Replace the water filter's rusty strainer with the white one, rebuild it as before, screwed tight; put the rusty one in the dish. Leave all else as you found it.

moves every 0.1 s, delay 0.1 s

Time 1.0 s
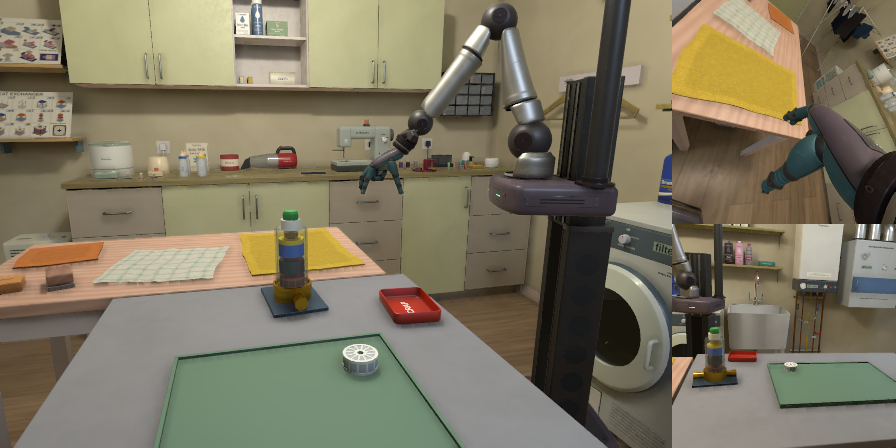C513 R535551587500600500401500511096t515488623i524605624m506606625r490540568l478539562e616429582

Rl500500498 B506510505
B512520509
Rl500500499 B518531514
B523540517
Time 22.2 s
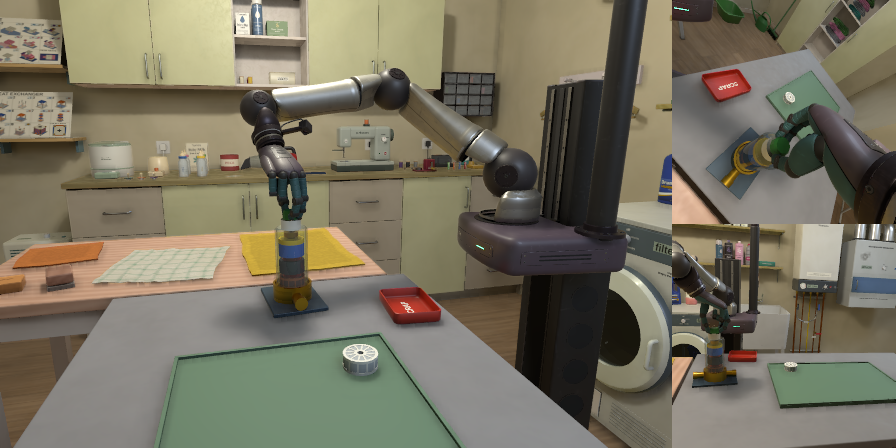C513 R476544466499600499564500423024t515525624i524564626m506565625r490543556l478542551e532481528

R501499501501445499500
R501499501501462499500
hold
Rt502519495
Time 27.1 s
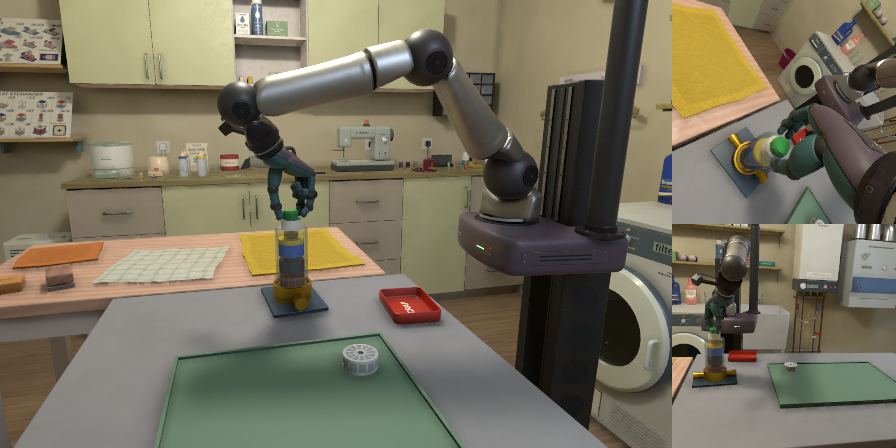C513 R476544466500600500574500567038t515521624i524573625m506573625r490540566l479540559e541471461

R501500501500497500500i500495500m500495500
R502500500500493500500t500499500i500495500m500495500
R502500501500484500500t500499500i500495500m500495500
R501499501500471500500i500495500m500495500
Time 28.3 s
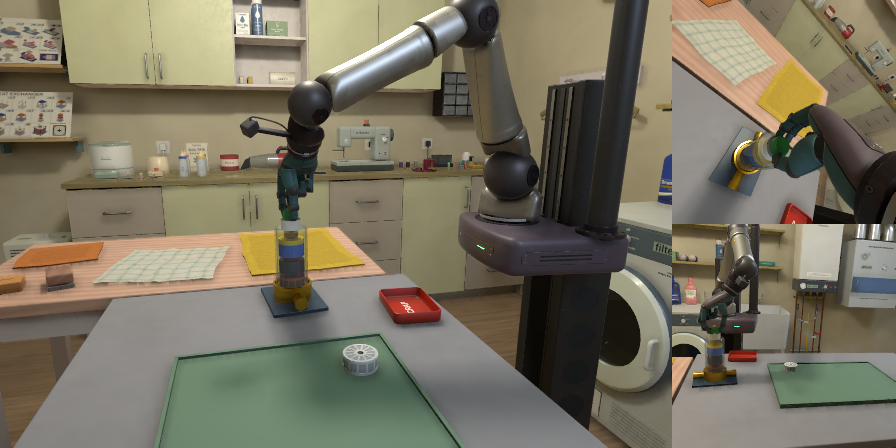C513 R476544466501600499459501591024t515526624i524565626m506564625r490540562l479540556e564452468

R502499499500434501500l500500498
R502499499500441501500r500501497l500500498
R503499500500447501500
R503499500500453501500r500501498l500501498
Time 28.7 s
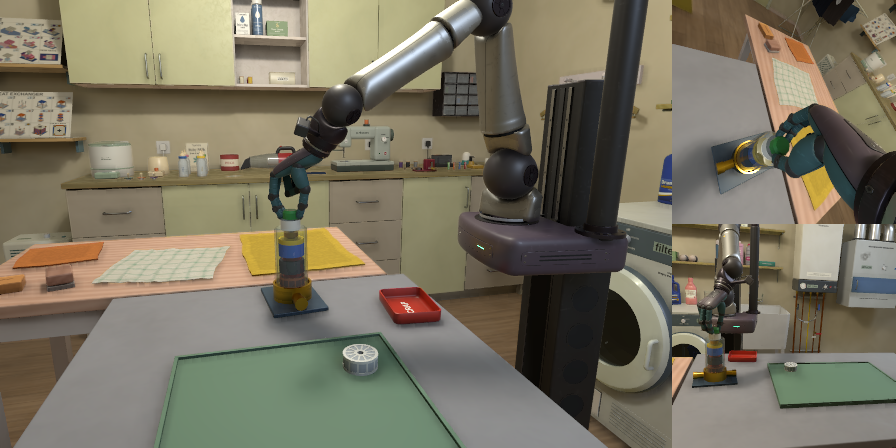C513 R476544466501600500407501538023t515526624i524565626m506564625r490540559l479540554e574445481

R502499500499457501500
R502499500499460501500i498487496r500501498l500501498
R502499501499462500500
R502499501499462500500e484508552
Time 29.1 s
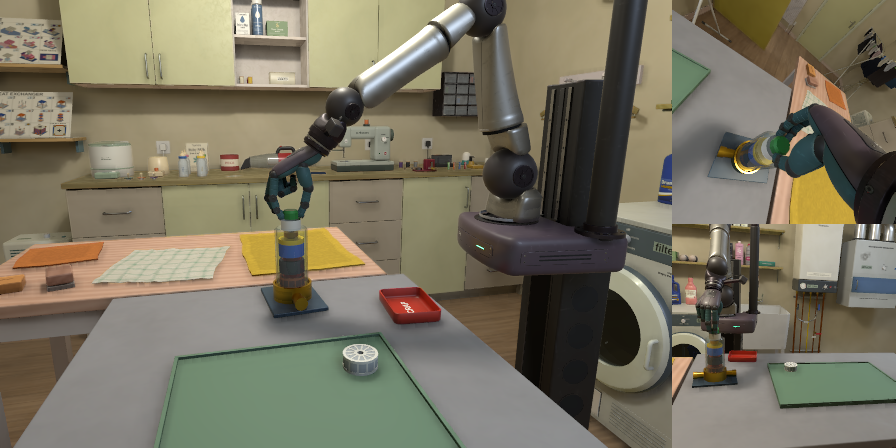C513 R476544466500600500401500487023t514527624i524566626m506565625r490541557l478541552e574444492

R502499501499461500500t503518495r499502499
R502499501498459499500
R502499500498452499500
R502499500498442499500
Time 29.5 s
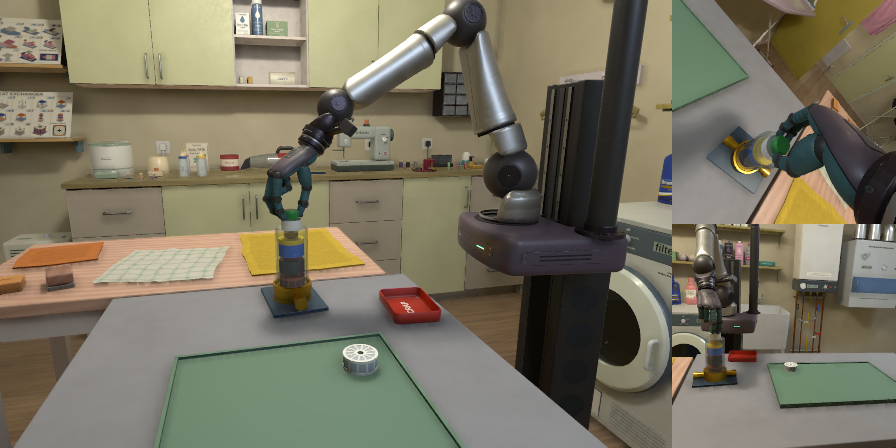C513 R476544466500600502416501446023t514527624i524566626m506565625r490543556l478541551e569447508

R502498501498434499500
R502498501498429499500
R502498501498428499500
R502498502499428499500t505518495
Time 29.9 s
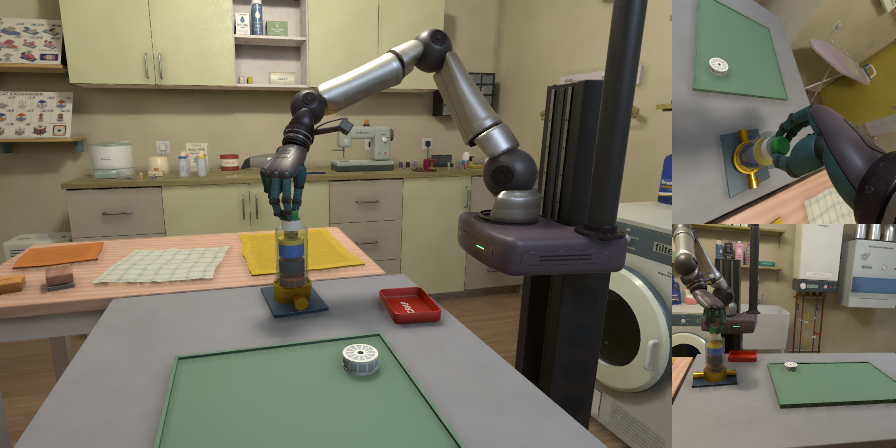C513 R476544466500600501469501405023t514526624i524565626m506564625r489543556l478541551e555460528

R502498502499428499500
R502499502500428499500
R502499502500428499500
R502499502500429499500t503517495i498489496m500491496
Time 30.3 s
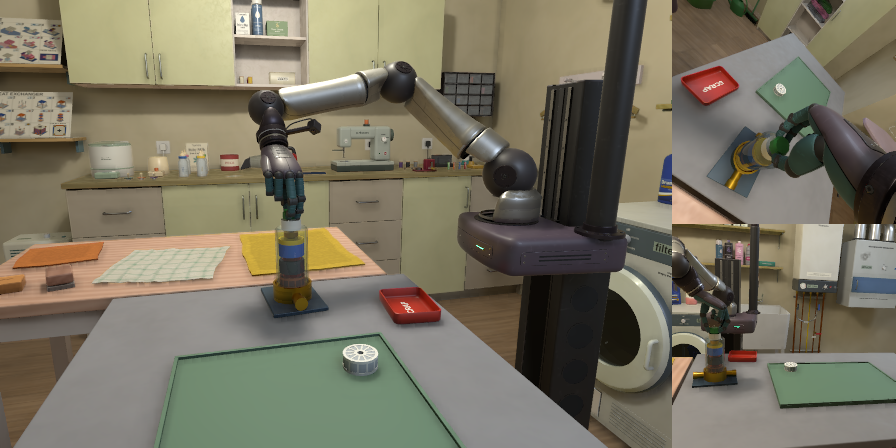C513 R476544465499600500549500413023t515526624i524565626m506564625r489543556l478541551e536477529

R502499502500436499500t502513497i498491497m500494498
R502499502501447499500
R501498502501464499500
hold
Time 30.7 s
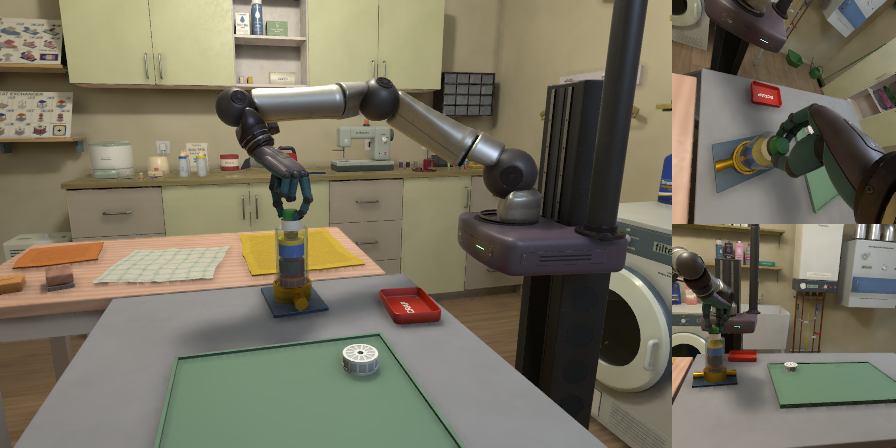C513 R476544466499600499595500468024t516526624i523565626m506564625r489543556l478541551e524487516

Rt502514496i499490497m500493497
R501499502500498500500t502516496i499489497m500492497
Rt502518495i499488497m500491497
Rt502519494m500490496
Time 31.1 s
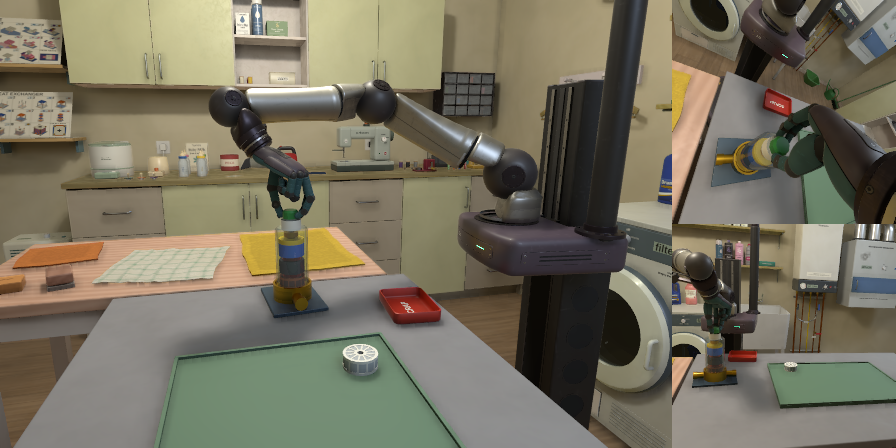C513 R476544466500600500599500485024t515526624i524565626m506564625r489543556l478541551e523488512

R501499501
Ri498488496
hold
hold
R501499501500500500500
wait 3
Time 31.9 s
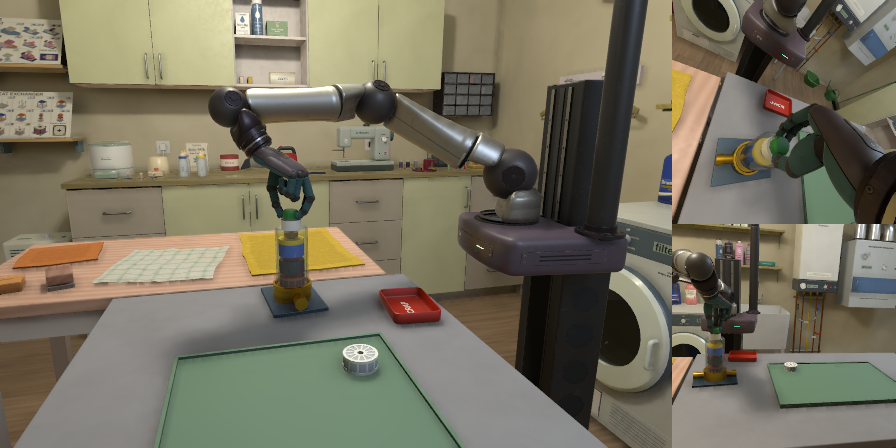C513 R476544466501600500599499485023t515526624i524565626m506564625r489543556l478541551e522488512

R501499502500502501500t502515496i498490497m499492497
R501498502500505501500t501506499i499496499m500497499
R501498502500516500500t500499500i500501500m500501500
R501499502500529500500t500497500i500503500m501503500
R501499502500545500500t501495500i500505500m500505500
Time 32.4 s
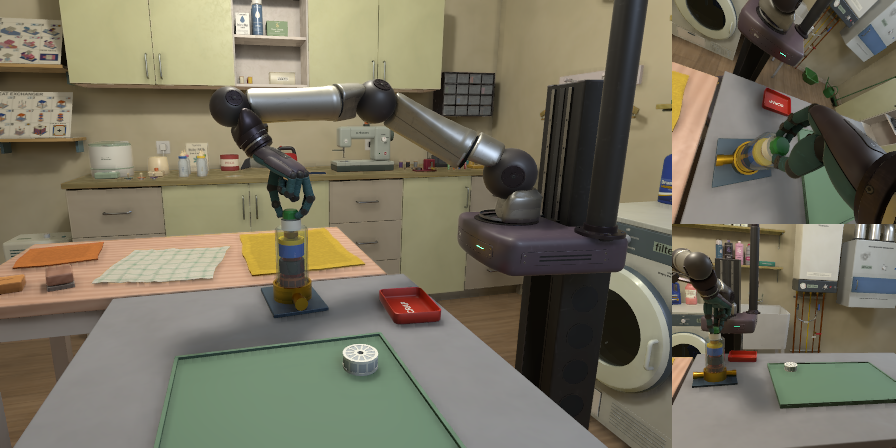C513 R476544466500600500598500480025t514525624i524566626m506565626r489543556l478541551e523487513

R501499501499559500500t501494500i500508500m500508500r500499502l501498502
R501498501499568500500t501496500i500506499m500507499r500498506l501498506
R501498501499572500500t500499500i500503499m500504499r500499504l500499504
R502499500499574500500t500501500r501497504l500499503
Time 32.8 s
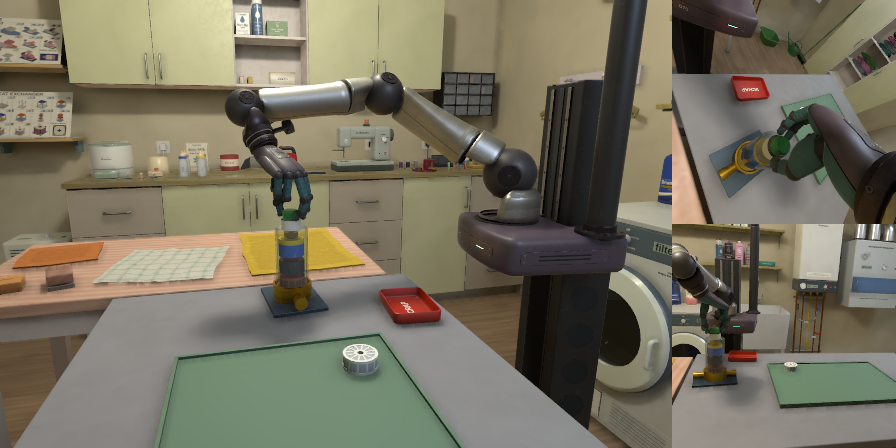C513 R476544466500600501571501430039t515519624i524573626m506573625r490542558l478540553e530481524

R502499500499574500500i500499500m500499500r501498504l500500502
R502499500499574500500
R501500501499574500500r500500502l501500502
R501500501499574500500r500500502
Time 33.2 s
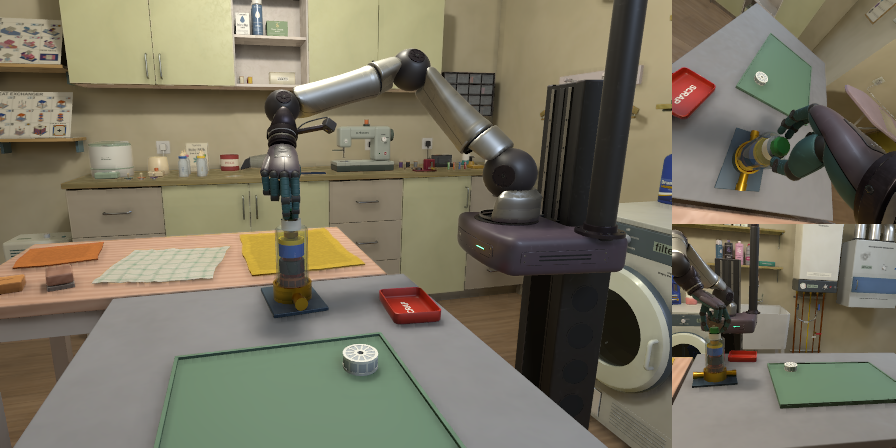C513 R476544466500600501498501400038t515520624i524573625m506573625r491539564l478539557e548466530

R501501501499573501500l500500502
R501499502499564501500r500501501l500500502
R501498501499553502500r499501501
R500497502499545502500
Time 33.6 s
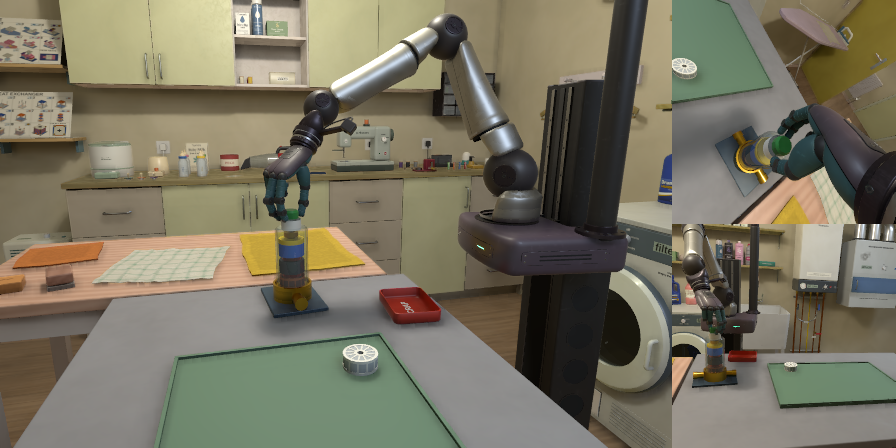C513 R476545466502600501428502431038t515520624i524573625m506573625r491539565l478539559e565450515

R501497501500540502500
R501497501500538501500
R501497500500537501500
R501497501500537501500
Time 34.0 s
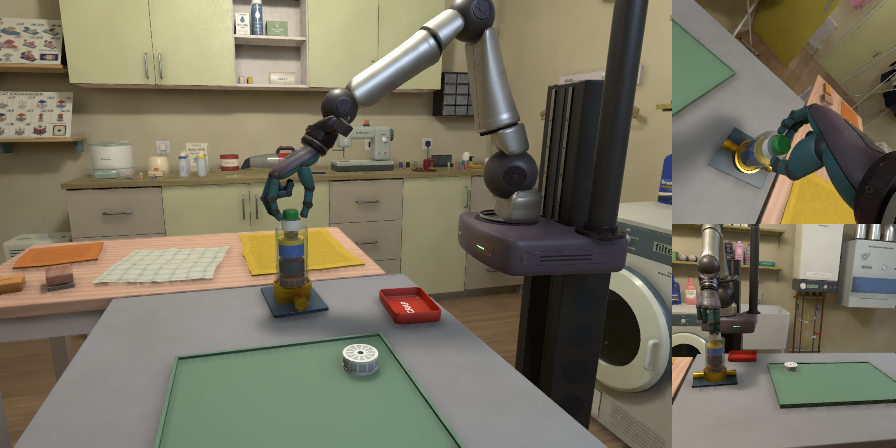C513 R476545466501600500404501473038t515520624i524573625m506573625r490540566l478539560e573445498

R500497501500539501500
R500497501500544501500
R500498501500550501500
R500498501501557501500
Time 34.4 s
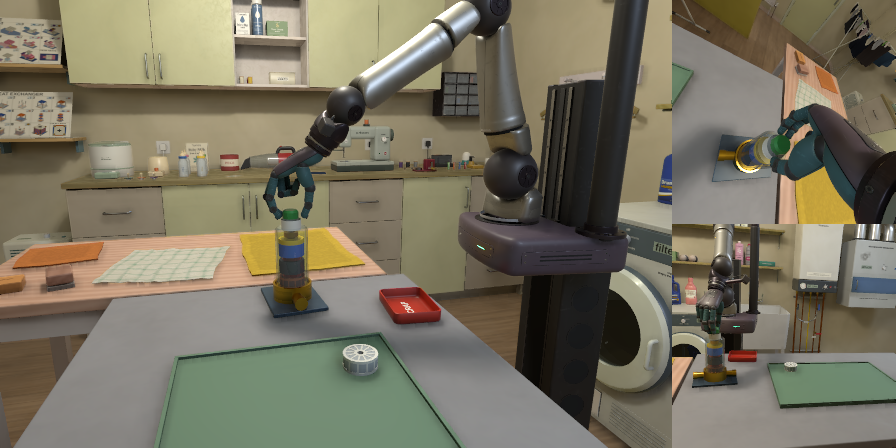C513 R476544466502600499401502516038t515520624i524573625m506573625r490540566l478539560e575444485

R500498501501564501500
R500499501501569501500e469522458
R501500500501572500500
R502500500501573500500
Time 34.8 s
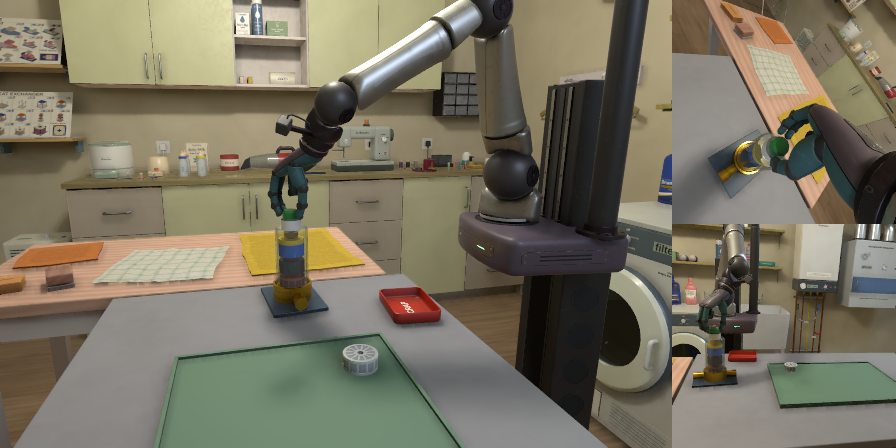C513 R476544466500600499433501574038t515520624i524573625m506573625r490540566l478539560e570448472

R503501500500573499500
R503501499500573499500
R503501500499573498500
R502501499499566498500
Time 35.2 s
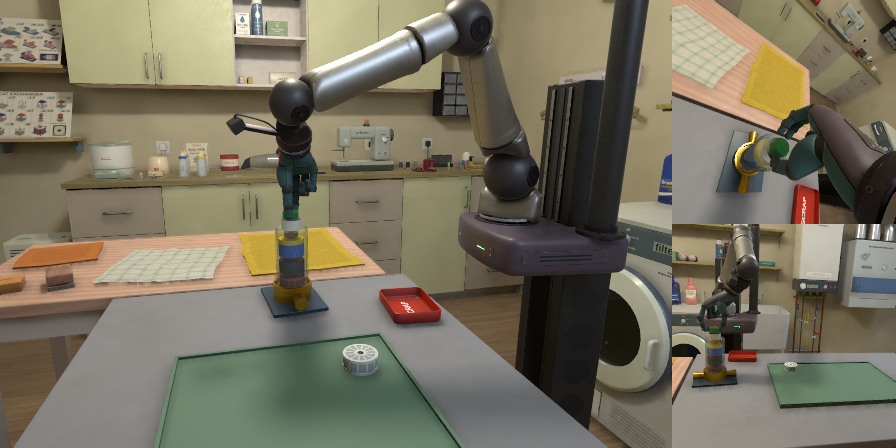C513 R476543466498600500508500600038t515520624i524573625m506573625r490540566l478539560e556459461

R502501500499556498500
R502501500499540498500
R502501500499523499500
hold
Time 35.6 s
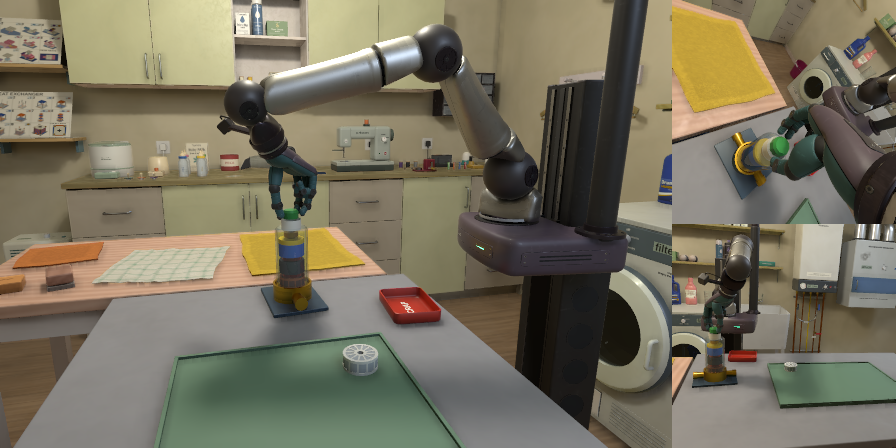C513 R476543466499600501568500573038t515520624i524573625m506573625r490540566l478539560e544470459

hold
hold
hold
hold
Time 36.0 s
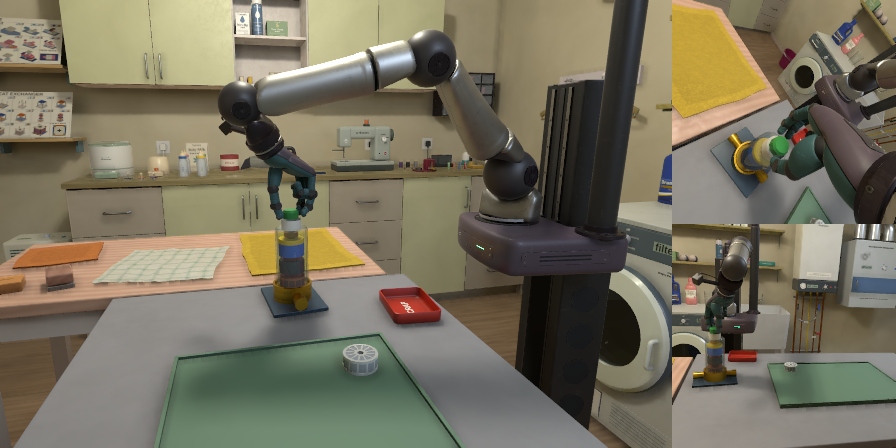C513 R476544466500600500574500567038t515520624i524573625m506573625r490540566l478539560e542471459

hold
Rt500504500i500496500m500496500
R501500502500499500500
R501500502500497500500t500504500m500496500
R501500501500493500500t500504500i500496500m500496500
R501499501499483500500m500496500
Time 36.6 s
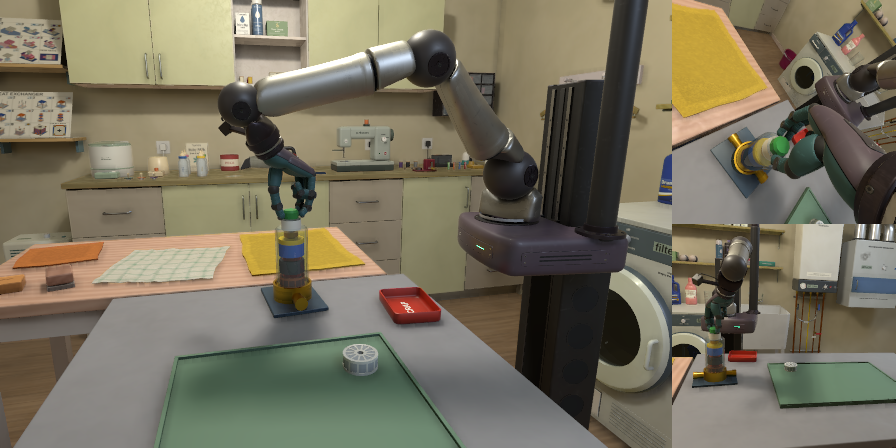C513 R476544466500600500573500568030t515524624i524569625m506569625r490540566l478539560e542471459

R501499501499471500500t500499500i500497500m500496500
R501499501500455500500t500503500i499500500m500499500e527476502
R501499501500442500500t500511497i499497499m500496498r500500498l500500498
R501499501500433501500t501519495i499494498m500494497r500500497l501500497
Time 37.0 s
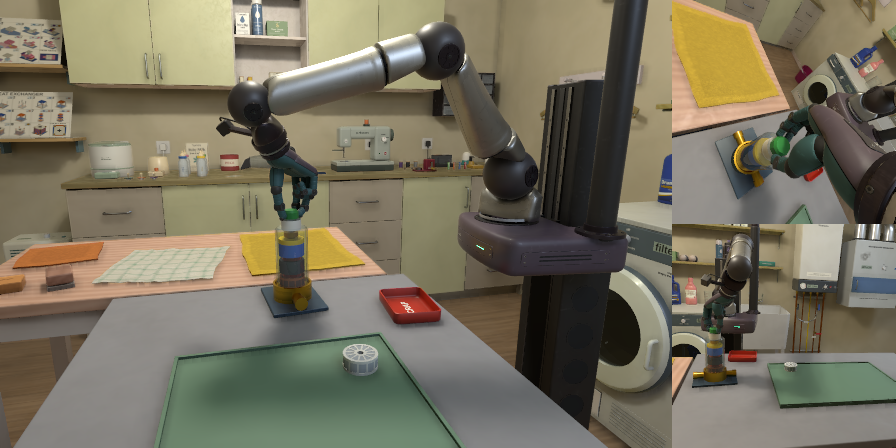C513 R476544466500600499552501585028t516524624i524567625m506566625r490540566l478539560e547467459

R501499501500429501500t500520494i499492498m500493497
R502498501501428501500i499491498m500491497r500500497l501501497
R502498501501427501500i499492498r500500497
R502498501501427501500l501500498
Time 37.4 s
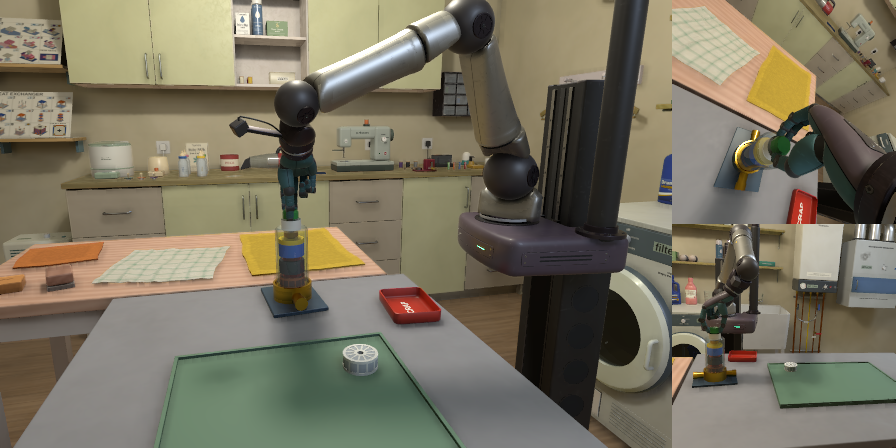C513 R476544466500600499479501598024t516527624i523566625m507566625r490540563l479539557e561455464

R502498501500428501500m499492497r500500497l500500498
R502498501500434501500l500500498
R502498501500440501500
R502499501500446501500r500501498l500501498
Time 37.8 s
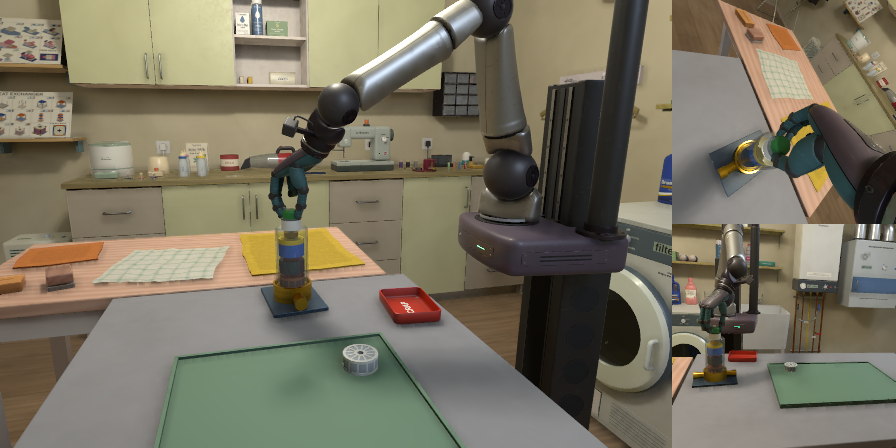C513 R476544466501600499415501553024t516527624i524566625m506566625r490540560l479540554e573446477

R501499502499453501500
R501498502499458501500
R501498502499462501500i499491498m500490497r500501498l500501498
R501499502500462501500
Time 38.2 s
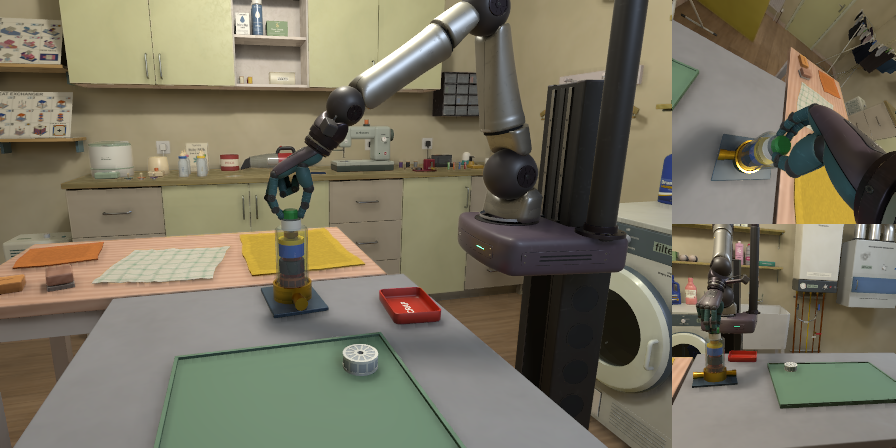C513 R476544466501600500400501499024t516528624i524566625m506567625r490541558l478541552e575444489

R501499502499462501500
R501499502499461500500t500517495r500502499
R501499501499460500500e478514556
R501499501499453500500
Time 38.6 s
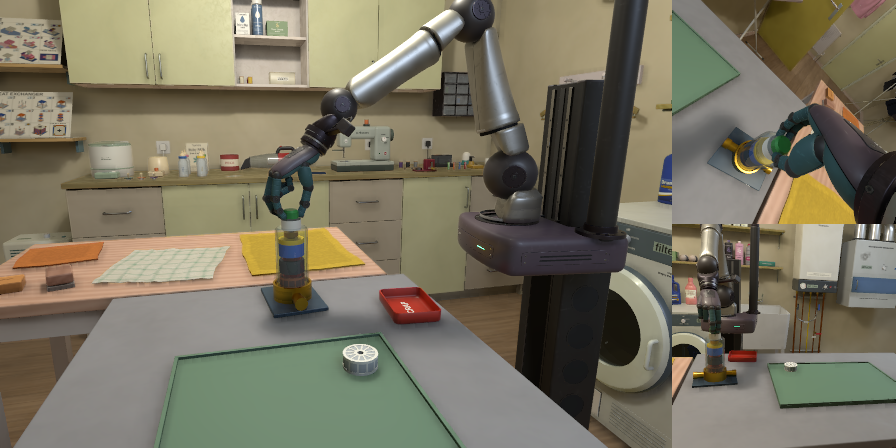C513 R476544466500600501410501457024t516528624i524566625m506567625r490542556l478542551e571445502

R501498501498443500500
R500498501498434500500
R500498501497429499500
R500498502498428499500
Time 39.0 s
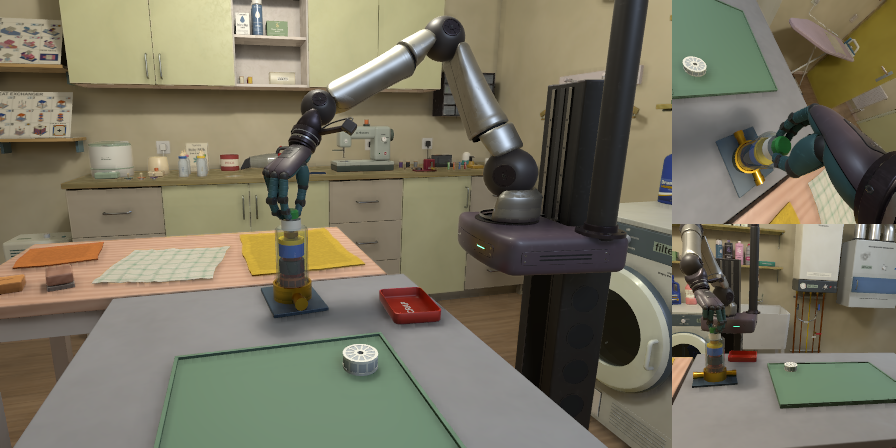C513 R476544466500600502449501414024t515527624i524565625m506566625r490543555l478542550e560454522

R501498502498428499500
R501498501499428500500
R501498501499427499500
R501498501500427499500
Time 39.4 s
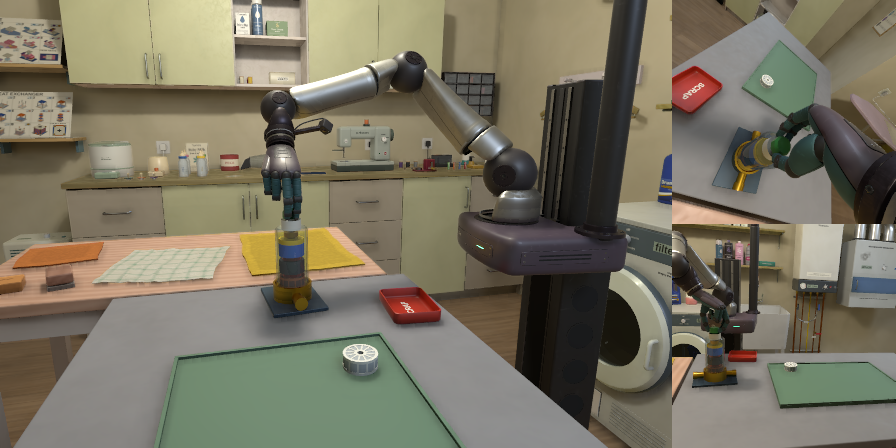C513 R476544466499600500527501404024t515527624i524565625m506566625r490543555l478542550e542471530

R501498501500428499500
R501498501500435499500
R501498500500445499500
R501498500501462499500
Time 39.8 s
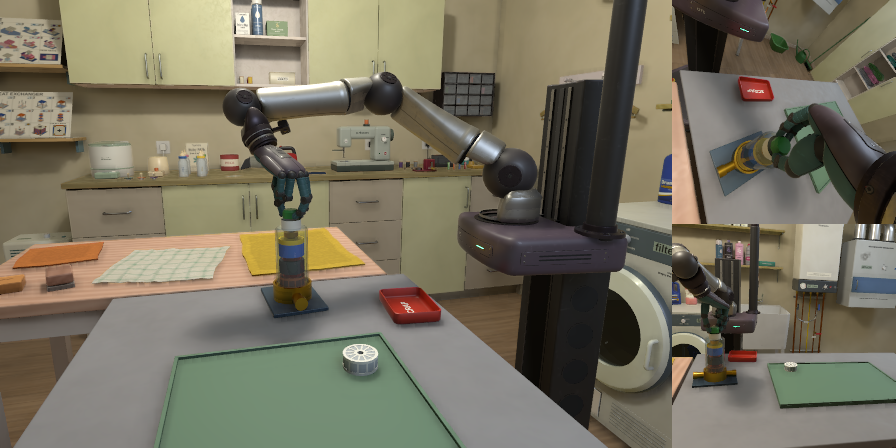C513 R476544466499600500588501452024t515526624i524565625m506566625r490543555l478542550e527484519

R501498500501479499500
hold
R501498501500497499500
hold
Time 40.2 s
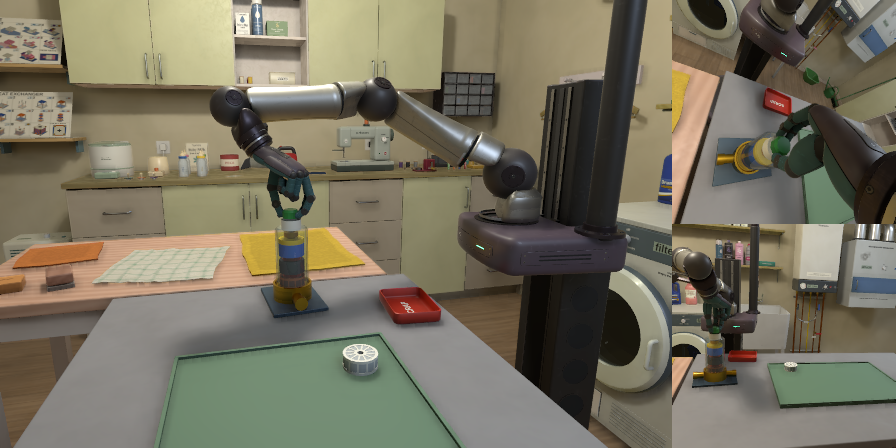C513 R476544466500600500599500484024t516526624i524565625m506566625r490543555l478542550e523486512

hold
hold
R502498500500501500500t500512497i499495499m500494498
R502498500500505500500t500503500i500499500m500499500
R502498500500515500500t500498500i500502500m500502500
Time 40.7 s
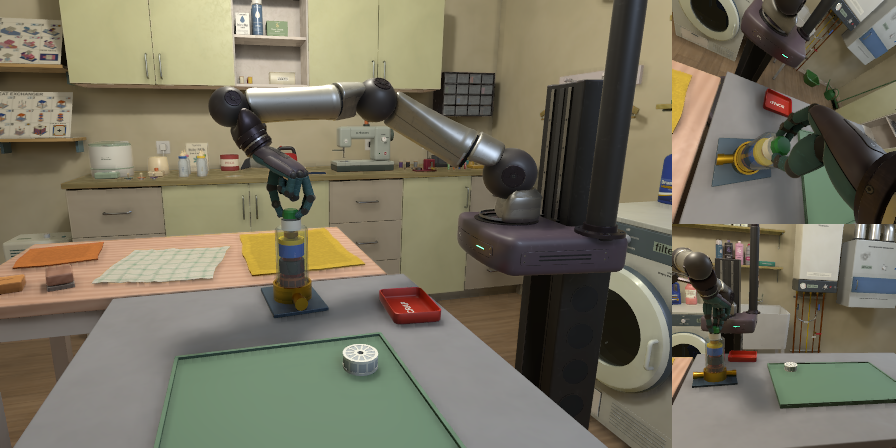C513 R476544466500600500599500484024t516526624i524565625m506566625r490543555l478542550e523487512

R501499500500528500500t500497500i500504500m500504500
R501499501500545500500t500496500i500506500m500506500r500499501l500500501
R501499502500558500500t500496500i500506500r500498504l500499503
R501499502500567500500t500498500r500497505l501497504
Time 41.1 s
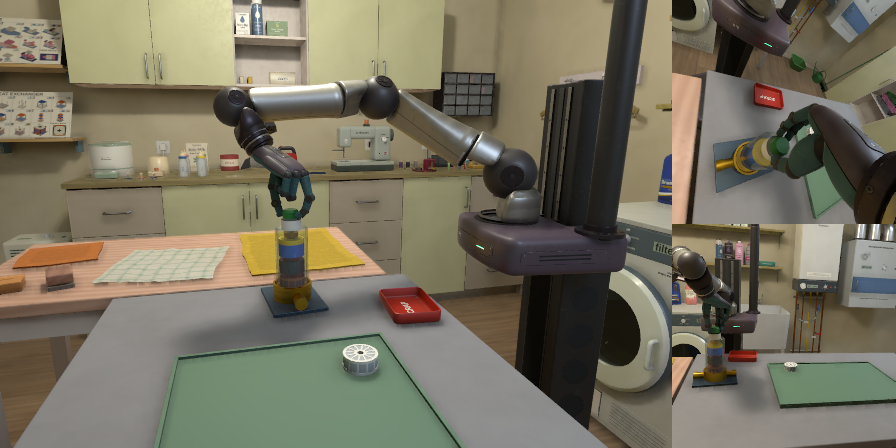C513 R476544466500600500591500459031t515523624i524569625m506570625r490543556l478542551e525485516

R501499501499571500500r500499506l500499504
R501499501499573500500r500499504l500499502
R501499501499574500500l500500502
R501500501499574500500r500500502
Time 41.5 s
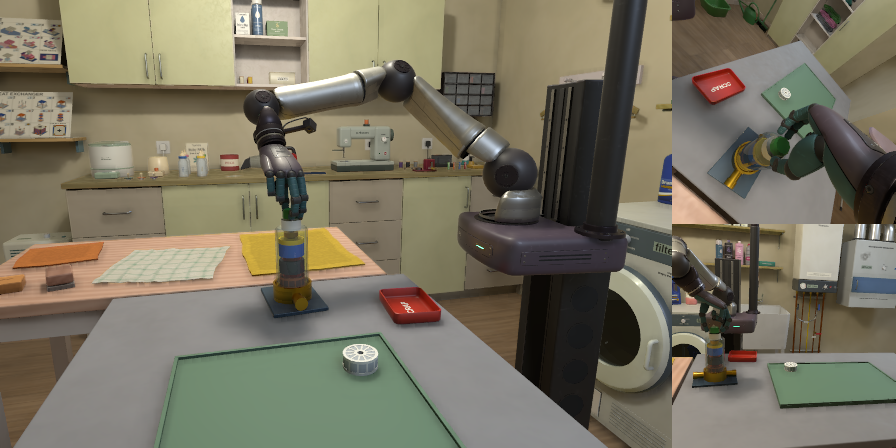C513 R476544466500600501538501407037t515521624i524573625m506572626r490540562l478540555e539473528

R501500502499573500500r500500502l501500502
R501500502499573500500r500500502
R501501502500572501500r500500502l500500502
R501500502500563501500l500500502
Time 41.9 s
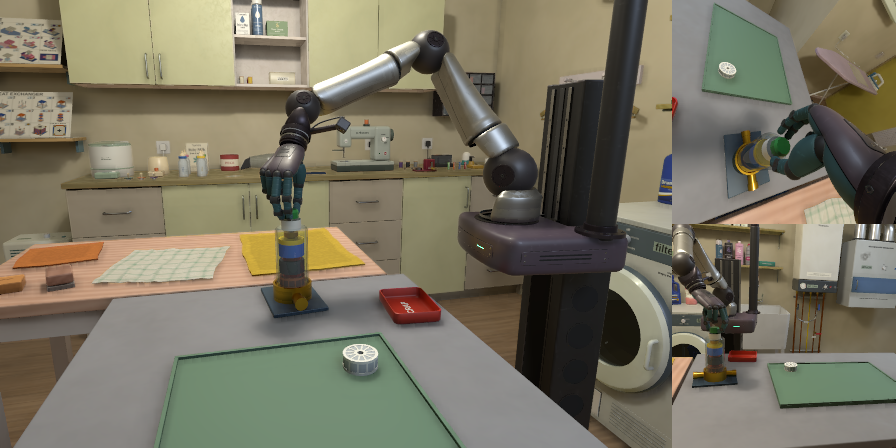C513 R476544466501600500458501409037t515521624i524573625m506573626r490540564l479540557e558456524

R501498502500552502500
R501497502500544502500
R501497501500539501500l501500501
R501497500500538501500
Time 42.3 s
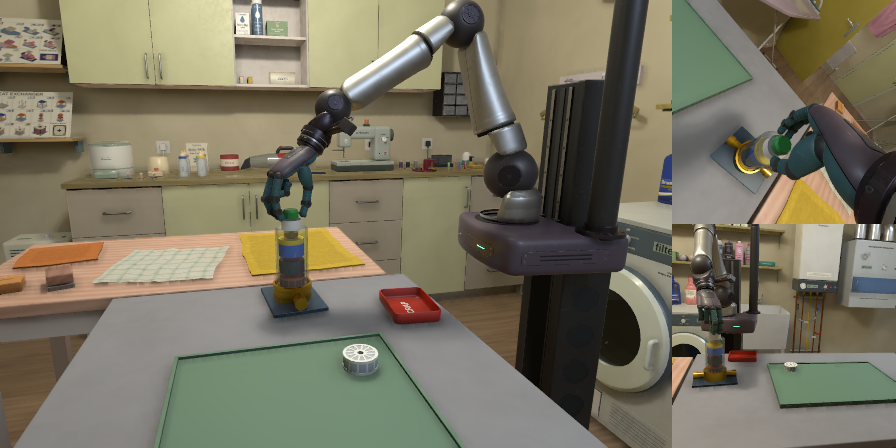C513 R476544466501600500412501453037t515521624i524573625m506573626r490540566l478540559e570446505

R501497500500537501500
R501497500500537501500
R500497501501538501500
R500498501501544501500
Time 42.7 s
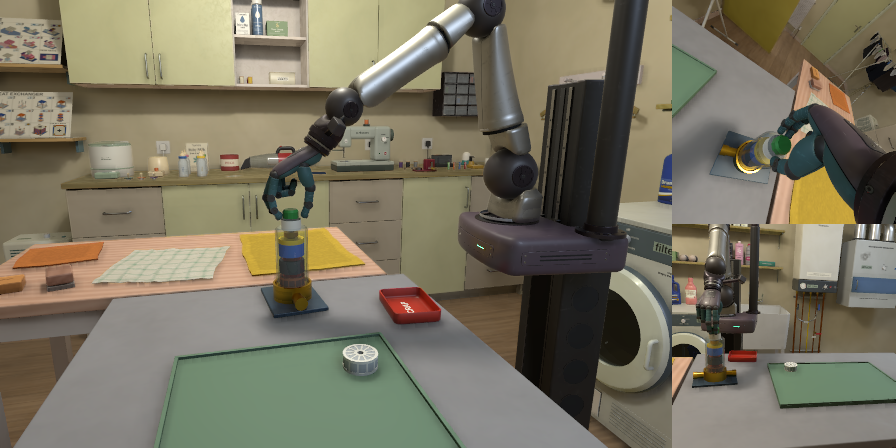C513 R476544466501600499400501493037t515521624i524573625m506573626r490540566l479539560e575444490

R500498501501550501500
R500498501501557501500e487511463
R500498502501564501500
R500499502501569500500
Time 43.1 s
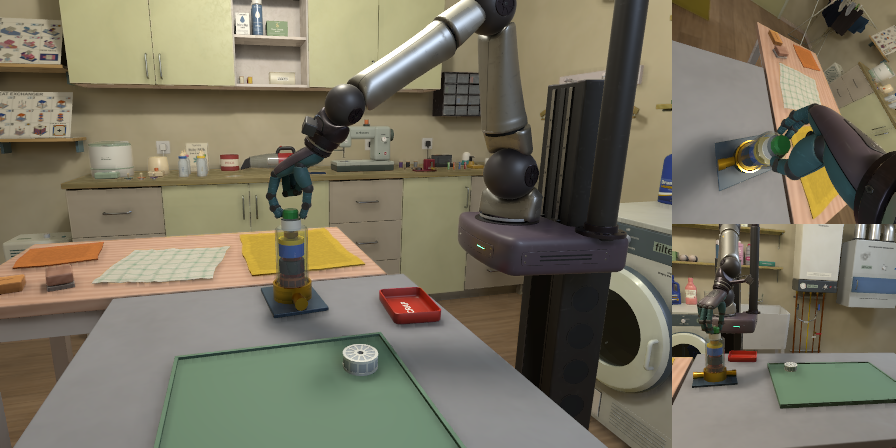C513 R476544466501600499410501544037t515521624i524573625m506573626r490540566l479539560e574446478

R501499501501572500500
R502500500501573500500
R503500499500573499500
R503501499500573499500
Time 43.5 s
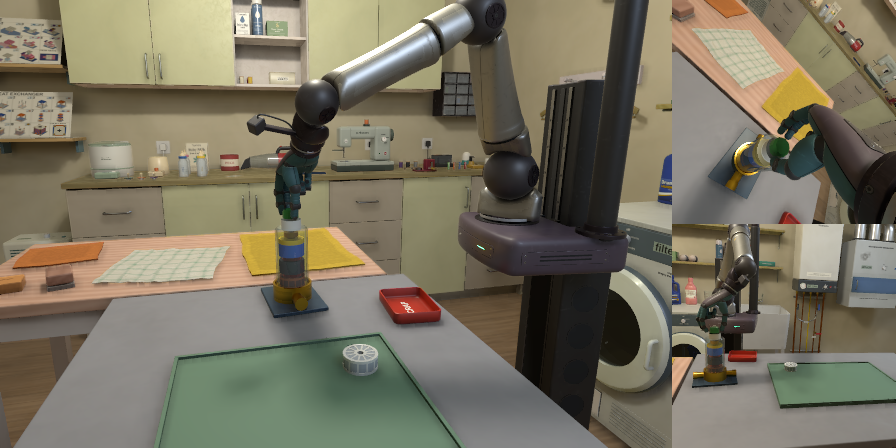C513 R476543466499600500468500595037t515521624i524573625m506573626r490540566l479539560e564453465

R502501500499573498500
R502501500499566498500
R502501500499556498500
R502501500499540498500
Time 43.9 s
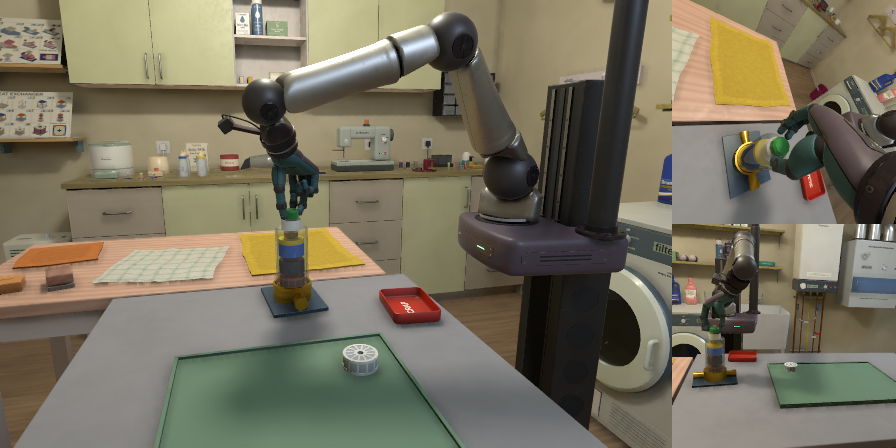C513 R476543466499600500546500589037t515521624i524573625m506573626r490540566l479539560e549466458

hold
R501501501499510499500
hold
hold
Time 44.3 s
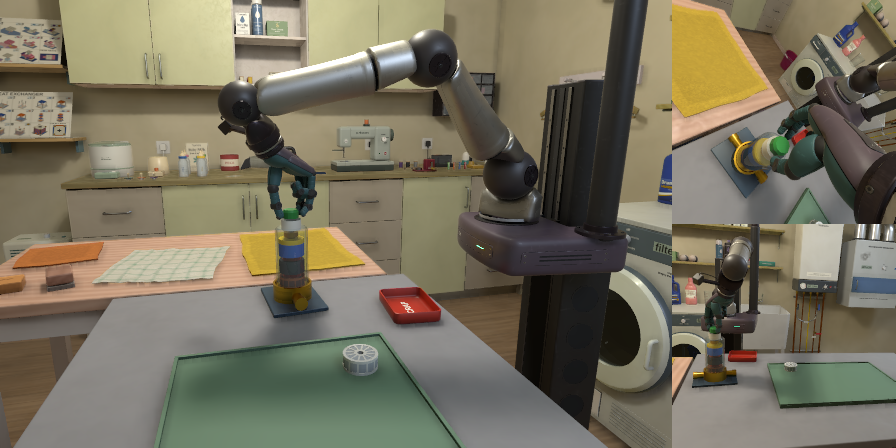C513 R476544466500600500574500568037t515521624i524573625m506573626r490540566l479539560e542472458

hold
Rt500505500i500495500m500494500
R501499501499498500500
R501499501500497500500i500495500
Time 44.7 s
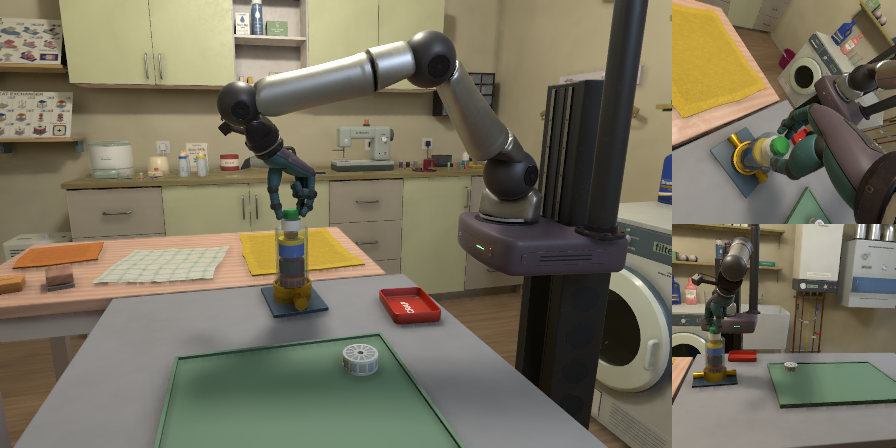C513 R476544466500600500574500567035t515522624i524572625m506572626r490540566l479539560e542472458

R502499501500493500500t500499500i500495500m500494500
R502500501500484500500i500495500m500494500
R501500501500472500500i500495500m500499500
R501499501500455501500t500504500i499499500m500498499
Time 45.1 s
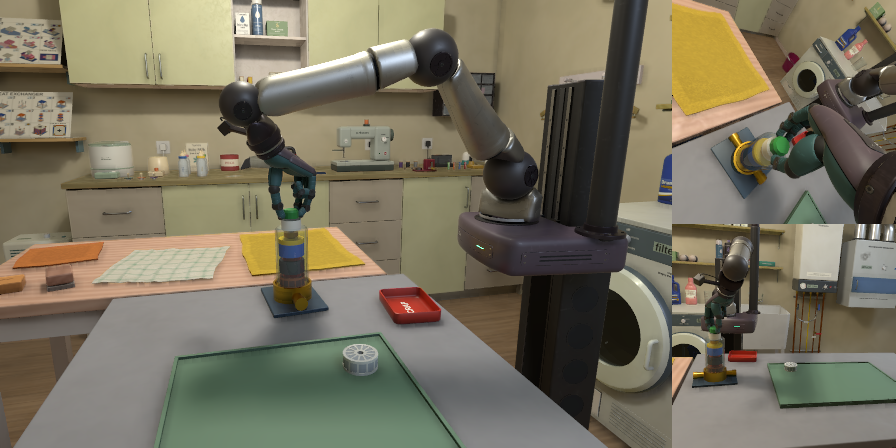C513 R476544466500600500569500572028t515523624i524566625m506565626r490540566l479539560e543471458

R500499501500441501500t501512497i499496498m500495497r500500498l500500498e539467506
R500499500500432501500t501519495i498492497m500491496r500500497
R501499500500429500500t501520495i499490497m500490496l500500497
R501498500500428500500t501519495i499490497m500490496r500500497
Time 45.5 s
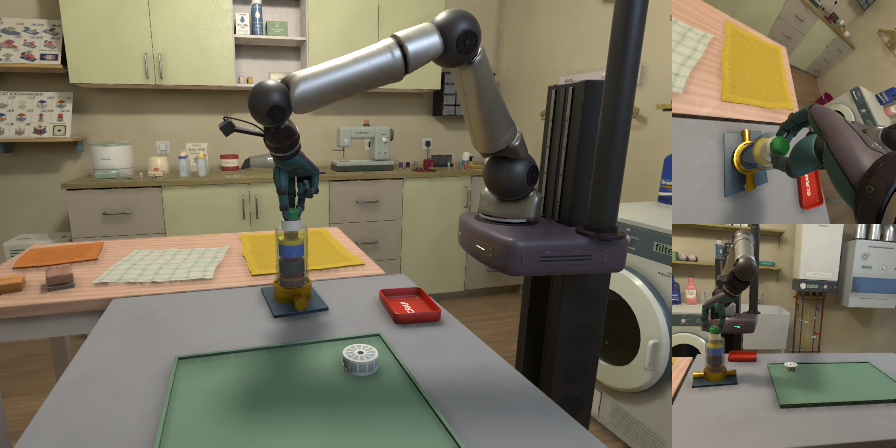C513 R476544466500600499519501598024t516525624i523565625m506564625r490540564l479540558e554462459

R501498500500428501500r500500497l501500498
R501498500500427501500l501501498
R501498499500428501500r500500497l500501498
R502498499500434501500
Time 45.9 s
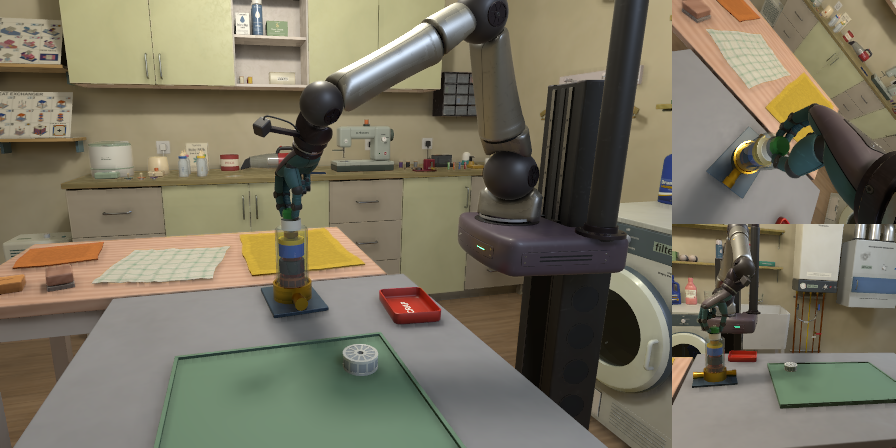C513 R476544466501600499441501581024t515526624i524565625m507564625r491540561l479540555e569450470

R502498499500441501500r500500497l500500498
R502499499499447501500
R502499500499453501500i498489497m499489496r499501498l500501498
R502499500499458501500
